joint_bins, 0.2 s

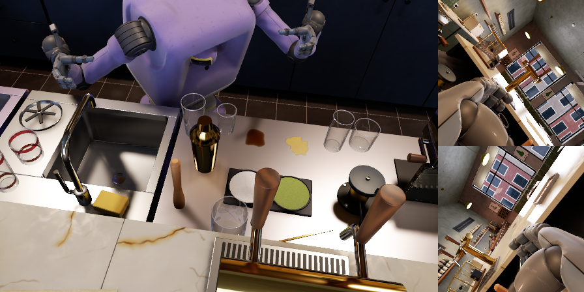R joints -22 28 106 141 103 -59 92, 279 -499 500, 84 51 15, 53 -84 -10, 83, tips 17 -11 104, 26 92 107, 7 92 107. L joints 60 23 -12 121 74 -57 87, 536 84 514, -15 -98 11, -99 15 1, 83, tips 17 11 104, 26 -92 107, 7 -92 107. Torso joints 175. Camera 1187 -716 1212, -49 40 -77, 60 80 3

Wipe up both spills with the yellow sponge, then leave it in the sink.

131 121 117 130 123 129 121 255 128 128 128 128 128 128 128 128 128 126 130 126 124 131 132 125 255 128 128 128 128 128 128 128 128 128 138
